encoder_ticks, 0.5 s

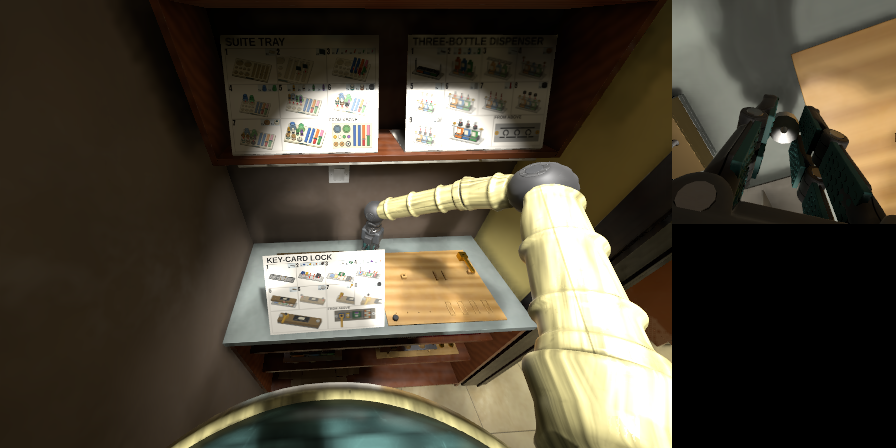R joints 99 31 49 87 -78 -55 -96, 816 -190 81, 0 -1 -100, -57 -82 0, 23. Torso joints 835. Base. Camera 135 -5 843, 76 -3 -65, -5 -100 0
3178,2398,2603,3034,1159,1423,954,23,835,0,0,2048

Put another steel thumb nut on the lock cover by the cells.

3162,2351,2649,3036,1137,1395,602,15,835,0,0,2048
